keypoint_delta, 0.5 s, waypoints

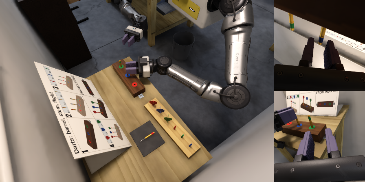R -96 613 685, -49 0 -87, -87 0 49, 26. L -81 604 491, -100 0 -4, 4 -1 -100, 24. Camera 702, -6 86 51, 100 6 0

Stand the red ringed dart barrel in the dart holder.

R500500499 L512456427497507584526532576
